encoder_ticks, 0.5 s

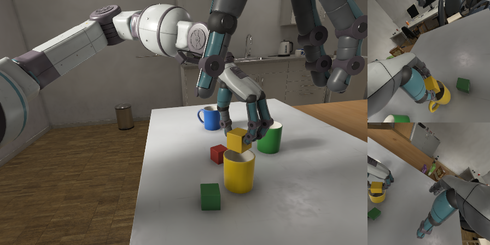R joints 146 47 -75 112 -101 96 -117, 709 -140 331, 0 0 -100, 100 0 0, 119, tips 21 -14 152, 30 130 154, 6 130 155. L joints -17 136 57 104 117 -41 -4, 763 97 159, -1 -2 -100, -60 80 -1, 39, tips 21 -26 153, 30 -85 155, 6 -86 154. Torso joints 269. Camera 594 -373 373, 7 94 -35, 99 -9 -7
3708,2580,1194,3319,902,3141,715,119,21,-14,152,30,130,154,6,130,155,1850,3599,2695,3232,3376,1582,2001,39,21,-26,153,30,-85,155,6,-86,154,269

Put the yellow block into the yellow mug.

3708,2580,1194,3320,903,3141,716,119,21,-14,152,30,130,154,6,130,155,1837,3597,2684,3239,3360,1603,2005,25,23,-47,148,29,-71,151,6,-81,153,269
